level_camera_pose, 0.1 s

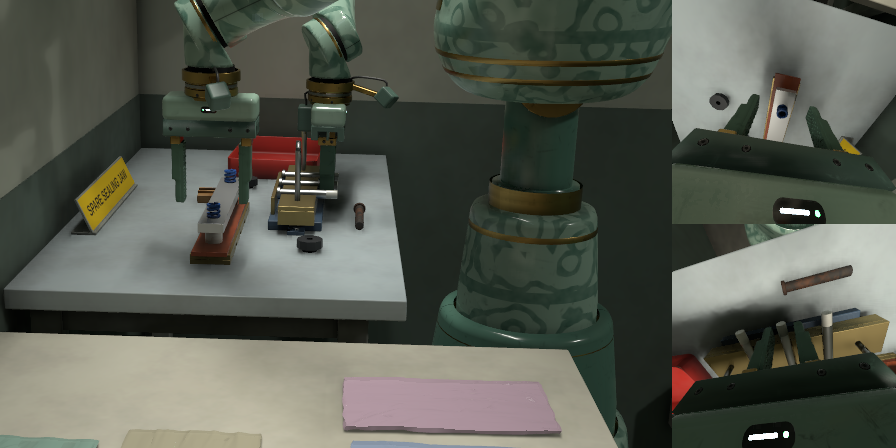R -3 357 1491, -1 100 0, -3 0 -100, 28. L -144 314 1242, 0 100 1, -100 0 3, 66. Base. Camera 1202, 1 27 96, 100 -3 0
R499589623499600500497500400028 L464578561500600501400500503066 B500500500

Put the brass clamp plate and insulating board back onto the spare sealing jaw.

R499588623499600500497500400028 L464578561500600500400500502066
